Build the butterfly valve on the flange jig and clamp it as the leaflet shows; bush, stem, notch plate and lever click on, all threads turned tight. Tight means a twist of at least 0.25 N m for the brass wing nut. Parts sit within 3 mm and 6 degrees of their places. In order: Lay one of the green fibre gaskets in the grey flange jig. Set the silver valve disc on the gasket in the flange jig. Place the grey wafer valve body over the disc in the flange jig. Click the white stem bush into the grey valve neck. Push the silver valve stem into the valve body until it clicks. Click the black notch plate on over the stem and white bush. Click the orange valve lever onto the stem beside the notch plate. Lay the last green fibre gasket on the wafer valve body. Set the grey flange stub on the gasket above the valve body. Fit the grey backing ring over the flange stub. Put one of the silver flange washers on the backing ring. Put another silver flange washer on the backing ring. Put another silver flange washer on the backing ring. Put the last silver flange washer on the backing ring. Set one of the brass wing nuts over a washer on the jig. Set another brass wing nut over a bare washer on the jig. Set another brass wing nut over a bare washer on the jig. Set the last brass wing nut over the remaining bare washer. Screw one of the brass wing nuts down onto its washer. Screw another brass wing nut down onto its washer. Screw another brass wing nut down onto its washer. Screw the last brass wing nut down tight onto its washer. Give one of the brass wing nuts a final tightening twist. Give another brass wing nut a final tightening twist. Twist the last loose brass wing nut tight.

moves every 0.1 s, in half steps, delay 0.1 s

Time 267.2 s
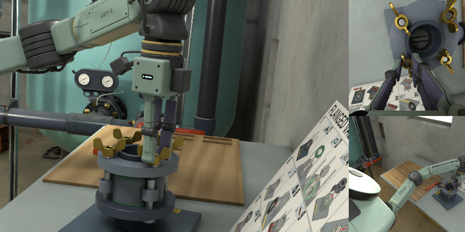C512 R498550433500600500544500590020e438518494

R500500500500514500500
R500500500500514500500
R500500500500514500500
R500500500500514498500
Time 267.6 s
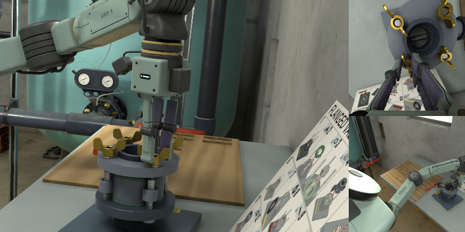C512 R498550433500600500550500587020e438518494

R500500500500514500500
R502500500500514500500
R502500500500516500500
R500500500500516500500
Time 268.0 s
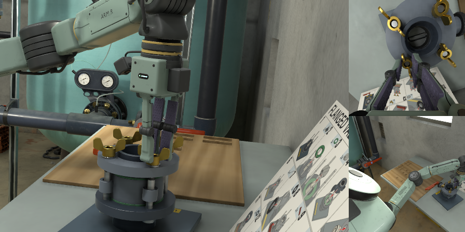C512 R498550433500600500556500583020e438518494

R500500500500516500500
R500500500500496500500
hold
hold
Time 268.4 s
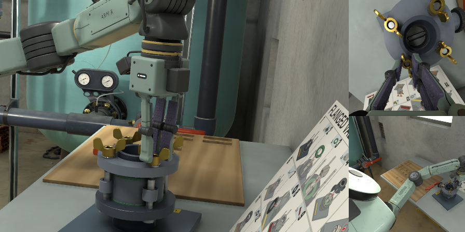C512 R498550433500600500560500580020e438518494

hold
hold
R500500500500500500516
hold
hold
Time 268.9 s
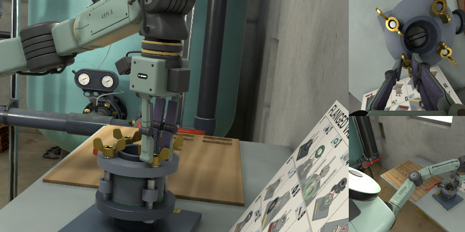C512 R498550433500600500559500581021e438518494

hold
hold
hold
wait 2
R498482500500498500500
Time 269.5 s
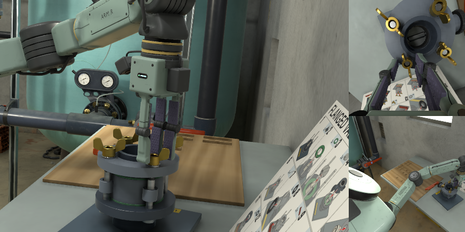C512 R498550433500600500558500581036e438518494

R492466502500492500500
R475460506500478500500
R458468515500462500500
R441484521500446500500e489482565
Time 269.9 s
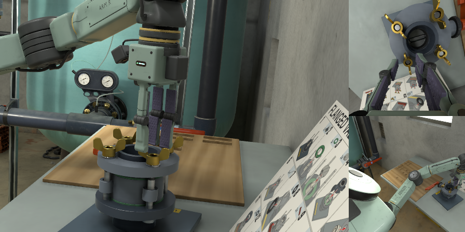C512 R494544434500600500549500587036e437515497

R431500521500436500500e486486574
R436518518500444500500e489496565
R454532514499460502500
R477536508499478502500
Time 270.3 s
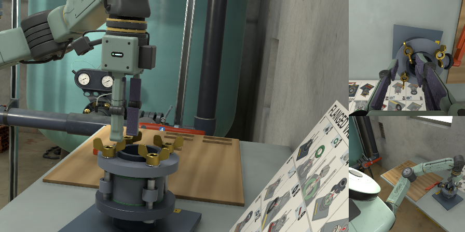C512 R482544438501600500514500599036e435513509

R493532504
R498518500
R498506500500500502477
hold
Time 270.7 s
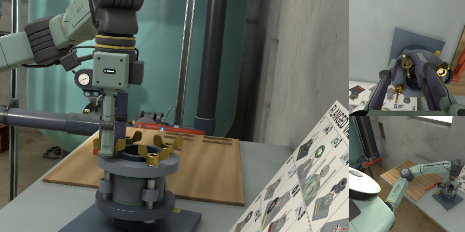C512 R480550439500600500504500600036e435516513

hold
hold
hold
hold
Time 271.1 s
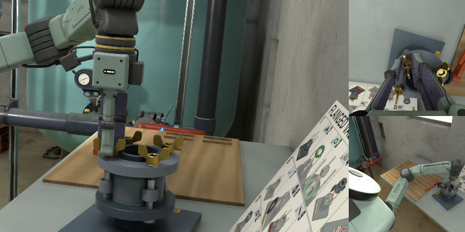C512 R479550439500600500504500600021e435516513

hold
hold
R500500500500500500490
hold
hold
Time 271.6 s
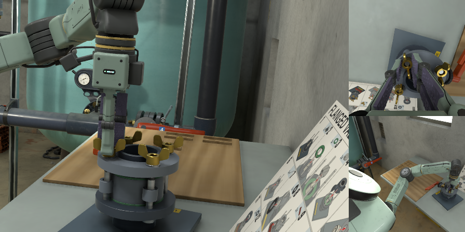C512 R479550439500600500504500600020e435516513

hold
hold
R502500501500530500500
R502500501500564500500e502506500
R502500500500586500500
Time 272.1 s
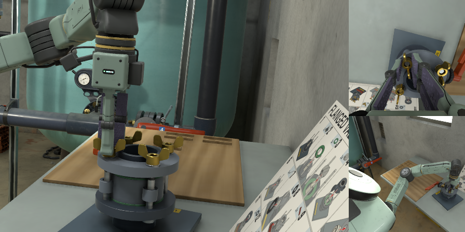C512 R479550439500600500512500599020e436517513

R502500500500596498500
R502500500500602498500e504510499
R502500500500602500500e494486501
R502500500500596500500
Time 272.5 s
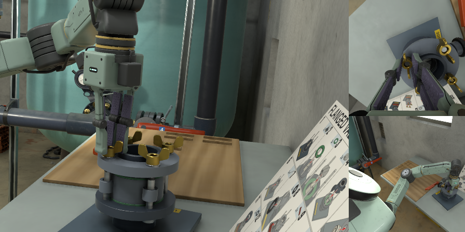C512 R479550439500600500572500570020e437519512

R502500500500582500500
R502500500500566500500e502508500
R502500500498556500500
R502500500498546500500
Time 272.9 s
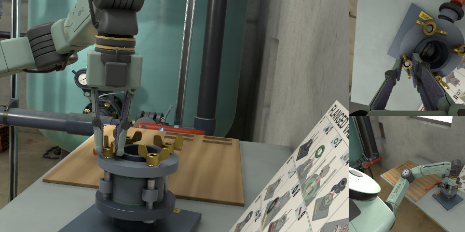C512 R479550439500600501599500516020e436519512

R502500500500538500500e496490501
R502500500500534500500e491478504
R502500500500534500500
R502500500500532500500
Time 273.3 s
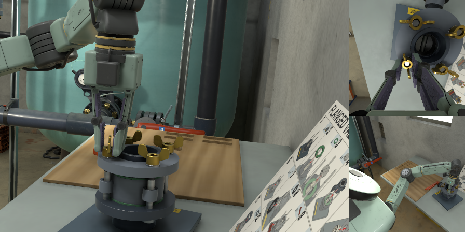C512 R479550439500600500599500486020e436518513

R502500500500532500500e500502500
R502500500500532500500
R502500500500534500500
R502500500500534500500
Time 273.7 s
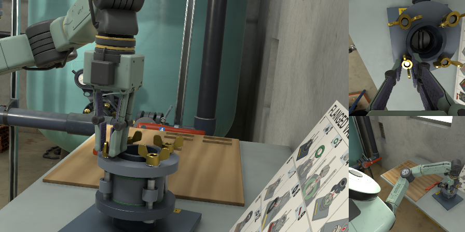C512 R479550439500600501593500463020e436518513

R501500498498532500500
R501500498498532500500e500502502
R501500498500534500500
R502500500500534500500
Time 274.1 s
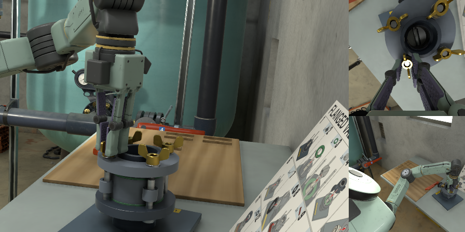C512 R479550439500600500581500441020e437519513

R502500500500532500500
R502500500500534498500e495490503
R501500498500532498500e491478504
R502500500500524500500
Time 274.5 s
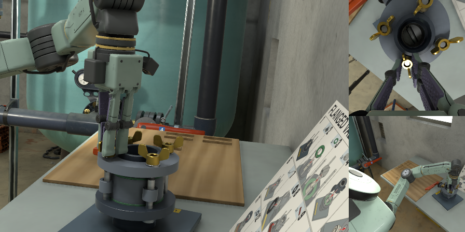C512 R479550439500600500564500423020e436519512

R502500500500518500500
R500500500500498500500
hold
hold
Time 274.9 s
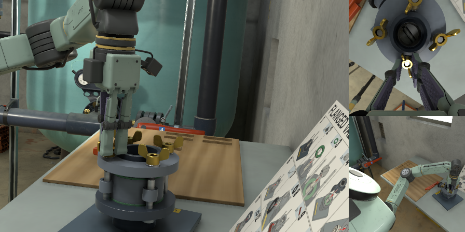C512 R479550439500600501557501418020e436518513

hold
hold
R502500500500500500516
hold
hold
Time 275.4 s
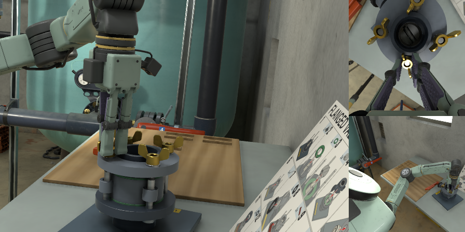C512 R479550439500600501558501418022e436518513

hold
hold
hold
R502480501500490500500
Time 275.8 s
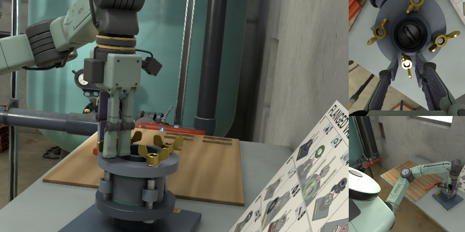C512 R480550439500600501558501418036e436518513

R507458504500476500500
R517444510500450500500e490464484
R526442514500424500500e486458479
R534440518500406500500e487458472
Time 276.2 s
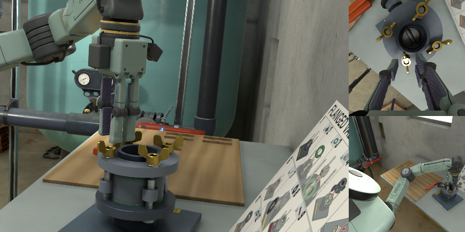C512 R481543440500600500573501431036e435513510

R538440519500394498500e488460468
R540454519500390498500e488468470
R538478521502390500500e494482475
R541504523502388500500e500494484
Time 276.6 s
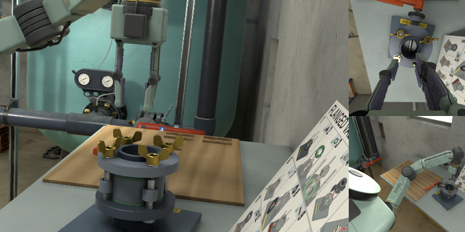C512 R489531444500600500600500499036e432505504

R540528521500390500500e503506497
R538550519500390498500e508516506
R538564519500392498500e510522514
R534564518500406500500e509522512
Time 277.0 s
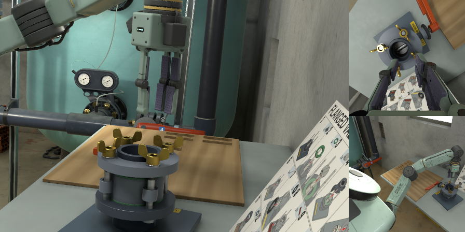C512 R497536449500600500569500573036e433506503

R527554516500424500500
R517544508500452500500
R507536504500478498500
R502522501500492498500
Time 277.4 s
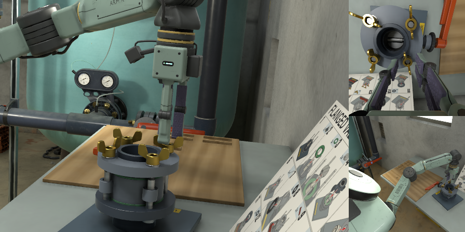C512 R503549452499600500518500598036e435511506

R500506500500498500477
hold
hold
hold
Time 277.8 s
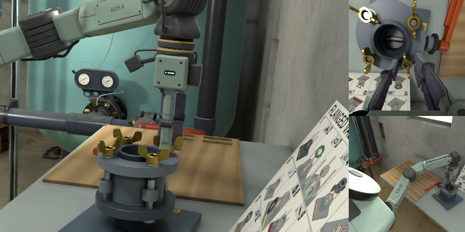C512 R503550452500600500516500599029e435512506

hold
hold
hold
R500500500500500500490
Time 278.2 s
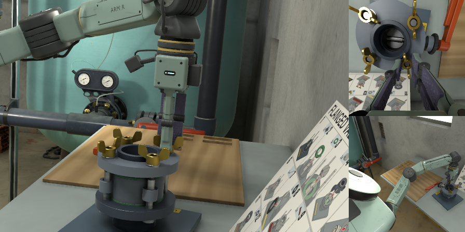C512 R503550452500600500516500599020e435512506

hold
hold
hold
hold
R500500500500530500500
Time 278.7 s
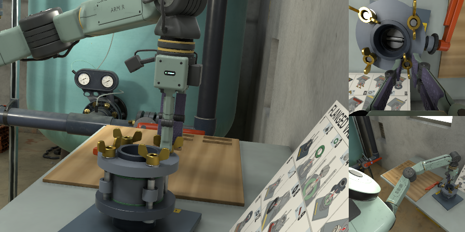C512 R503550452500600500516500599020e435512506

R500500500500564500500e502502500
R500500500500586500500
R500500500500598500500
R500500500500604500500e502508501
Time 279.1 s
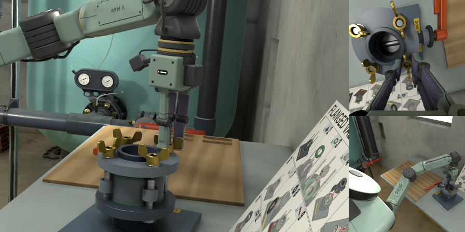C512 R503550452500600500553500585020e435513506

R500500500500604500500
R500500500500594498500
R500500500500582500500e500504502
R500500500500568500500
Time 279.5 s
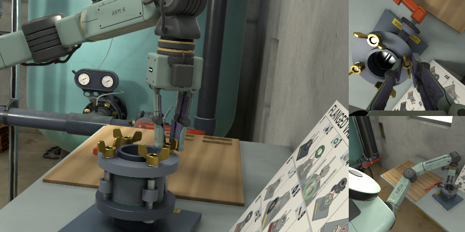C512 R504550452500600500596500529020e436515506

R500500500500556500500
R500500500500546500500
R500500498500536500500
R500500498500534500500
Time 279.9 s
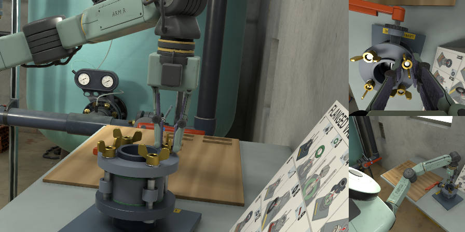C512 R504550452500600500599500486020e436516506

R500500498500534500500e498498500
R500500500500534500500
R500500500500532500500
R500500498500532500500
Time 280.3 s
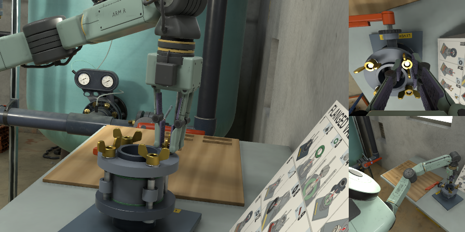C512 R504550452500600500592500462020e437516506

R500500498500534500500
R500500498500534500500
R500500498500532500500
R500500498500532500500e496498501
